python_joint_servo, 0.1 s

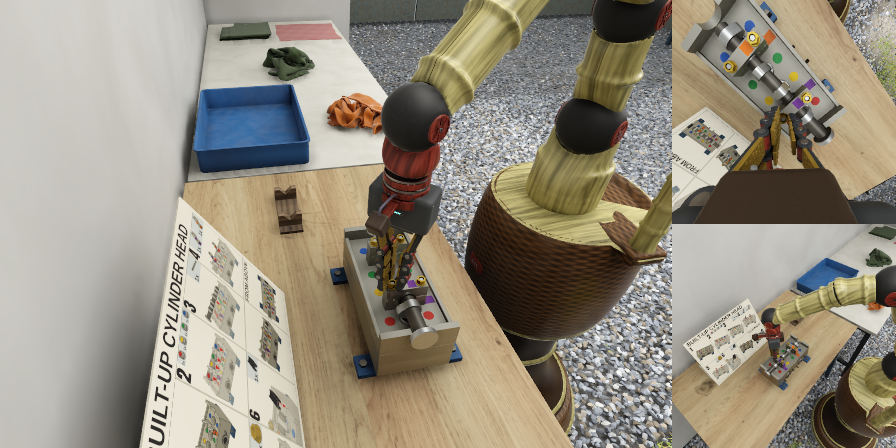R joints -27 7 28 91 0 53 158, 523 249 161, -1 0 -100, -76 66 0, 12. Torso joints 165. Base. Camera 714 703 659, -16 -76 -63, -98 19 1
arm.servo_j([-0.466, 0.130, 0.494, 1.587, 0.002, 0.932, 2.750])
arm.gripper.move(0.012)
torso.move(0.165)
base.move(0.000, 0.000, 0.000)

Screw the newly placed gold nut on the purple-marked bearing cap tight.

arm.servo_j([-0.463, 0.126, 0.496, 1.591, 0.005, 0.924, 2.825])
arm.gripper.move(0.027)
